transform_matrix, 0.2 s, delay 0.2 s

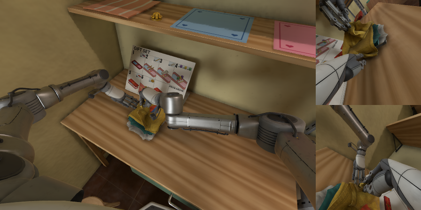R 589 234 139, 21 35 -91, 47 78 41, 0, tips 17 40 135, 27 54 136, 7 57 137, -11 51 132. L 639 414 13, 15 5 -99, -8 100 4, 39, tips 30 -104 102, 29 -154 107, 5 -165 110, -19 -156 105. Base. Head 16 49. Camera 132 25 697, 63 18 -75, 28 -96 0
right matrix: -0.854 0.475 0.212 0.589 0.520 0.780 0.347 0.234 -0.001 0.407 -0.913 0.139; gripper: 0.000; thumb: 0.017 0.040 0.135; index: 0.027 0.054 0.136; middle: 0.007 0.057 0.137; ring: -0.011 0.051 0.132
left matrix: -0.985 -0.079 0.151 0.639 -0.071 0.996 0.055 0.414 -0.155 0.043 -0.987 0.013; gripper: 0.039; thumb: 0.030 -0.104 0.102; index: 0.029 -0.154 0.107; middle: 0.005 -0.165 0.110; ring: -0.019 -0.156 0.105
base: 0.000 0.000 0.000
head: 0.280 0.849

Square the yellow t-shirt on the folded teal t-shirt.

right matrix: -0.854 0.475 0.213 0.589 0.520 0.780 0.348 0.234 -0.001 0.408 -0.913 0.140; thumb: 0.022 0.080 0.116; index: 0.019 0.032 0.125; middle: 0.005 0.044 0.130
left matrix: -0.985 -0.079 0.151 0.639 -0.072 0.996 0.051 0.412 -0.154 0.040 -0.987 0.026; gripper: 0.040; thumb: 0.030 -0.104 0.101; index: 0.029 -0.155 0.104; middle: 0.005 -0.165 0.111; ring: -0.019 -0.156 0.106
base: 0.000 0.000 0.001
head: 0.281 0.849
